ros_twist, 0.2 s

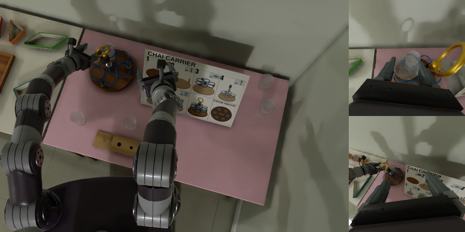R 486 -201 427, 75 14 -64, 18 -98 0, 94. L 702 69 165, 64 -43 -64, -55 -83 0, 58. Base. Camera 48 -238 1510, 25 -1 -97, -7 -100 0

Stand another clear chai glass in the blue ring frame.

right_twist: {linear: {x: 0.000, y: 0.000, z: 0.000}, angular: {x: 0.00, y: 0.00, z: 0.00}}
right_gripper: {position: 0.094}
left_twist: {linear: {x: 0.004, y: -0.004, z: -0.001}, angular: {x: 0.00, y: 0.00, z: 0.00}}
left_gripper: {position: 0.053}
cmd_vel: {linear: {x: 0.000, y: 0.000}, angular: {z: 0.00}}
